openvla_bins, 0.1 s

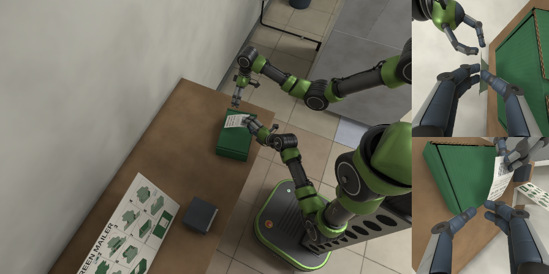R 148 -163 1333, -24 91 32, -27 25 -93, 12, tips 0 -15 145, 12 15 146, -12 14 146. L 191 -72 1279, -62 -60 50, 10 57 82, 0, tips 0 7 145, 12 -7 146, -12 -5 147. Base. Camera 2043, -1 -48 -88

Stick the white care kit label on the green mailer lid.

128 128 128 128 128 128 27 128 128 128 128 128 128 128 128 128 129 130 132 128 131 126 0 128 128 128 128 128 128 128 128 128 128 128 128
